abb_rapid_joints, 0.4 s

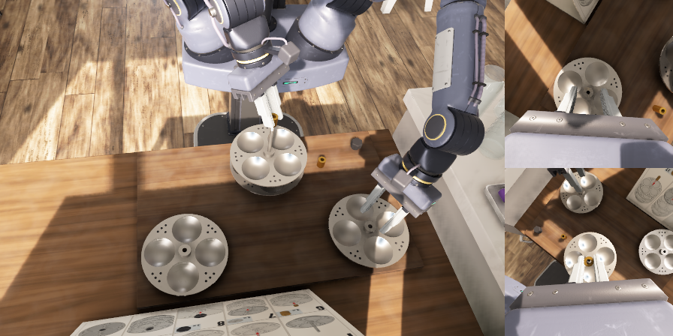R joints -39 20 -19 106 -2 39 154, 463 -44 194, 29 30 -91, 72 -69 0, 17. L joints 2 49 4 70 -5 51 121, 633 153 80, 19 -32 -93, -87 -50 0, 44. Torso joints 467. Base. Camera 959 -162 754, -56 10 -82, 10 99 6
T_ROB_R: MoveAbsJ [-38.6,20.1,-18.5,106.2,-2.2,39.4,154.3], vmax, fine, tool0;
T_ROB_R: g_MoveTo 16.9;
T_ROB_L: MoveAbsJ [1.9,48.9,3.9,69.5,-5.0,50.8,121.0], vmax, fine, tool0;
T_ROB_L: g_MoveTo 43.9;
Set_torso [467.2];
Set_base [0.0,0.0,0.0];

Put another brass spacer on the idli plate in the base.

T_ROB_R: MoveAbsJ [-38.0,21.0,-18.4,107.0,-1.8,37.7,153.7], vmax, fine, tool0;
T_ROB_R: g_MoveTo 9.3;
Set_base [0.0,0.1,0.0];
